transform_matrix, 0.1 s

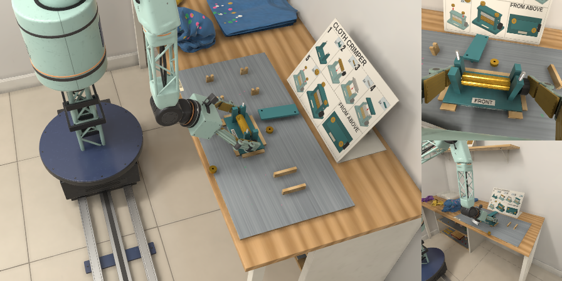R 505 -623 55, 82 -3 -57, -3 -100 0, 157. Base. Camera -24 -1633 1385, 23 58 -78, 94 -35 2
matrix: 0.573 -0.034 0.819 0.505 -0.019 -0.999 -0.028 -0.623 0.820 0.000 -0.573 0.055; gripper: 0.157
base: 0.000 0.000 0.000

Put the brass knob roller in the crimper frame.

matrix: 0.572 -0.033 0.819 0.505 -0.019 -0.999 -0.028 -0.623 0.820 0.001 -0.573 0.063; gripper: 0.147
